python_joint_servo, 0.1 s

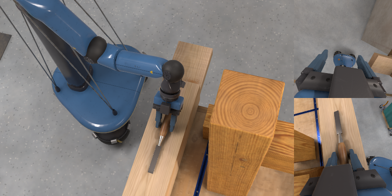R joints 9 27 81 -35 -102 74, 583 -417 159, -2 -56 -83, -100 3 0, 42. L joints 0 47 71 1 -114 4, 681 216 252, 6 -1 -100, 7 -100 1, 94. Torso joints 819. Camera 845 -907 1637, -22 35 -91, 95 30 -11
right.servo_j([0.149, 0.476, 1.420, -0.608, -1.772, 1.288])
right.gripper.move(0.042)
left.servo_j([0.004, 0.815, 1.237, 0.012, -1.993, 0.069])
left.gripper.move(0.094)
torso.move(0.819)

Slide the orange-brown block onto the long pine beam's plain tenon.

right.servo_j([0.146, 0.478, 1.431, -0.610, -1.784, 1.283])
